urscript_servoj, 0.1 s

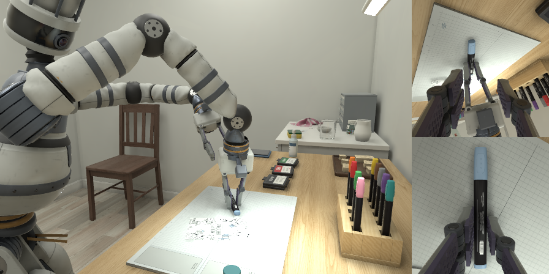R joints 143 -5 -10 88 35 -41 -101, 481 -201 28, 6 20 -98, 95 -32 0, 16. L joints 111 20 84 71 -52 -52 110, 509 -61 132, 3 -71 -70, 94 -21 25, 42. Torso joints 408. Camera 134 -837 339, 38 90 -19, 92 -39 -2
servoj([2.5039, -0.0814, -0.1789, 1.5435, 0.6143, -0.7223, -1.7612]) # right
rq_move(222) # right
servoj([1.9336, 0.3510, 1.4586, 1.2443, -0.9034, -0.9128, 1.9181]) # left
rq_move(165) # left
set_torso([0.408])

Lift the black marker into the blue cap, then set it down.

servoj([2.5032, -0.0827, -0.1794, 1.5429, 0.6141, -0.7220, -1.7608]) # right
rq_move(188) # right
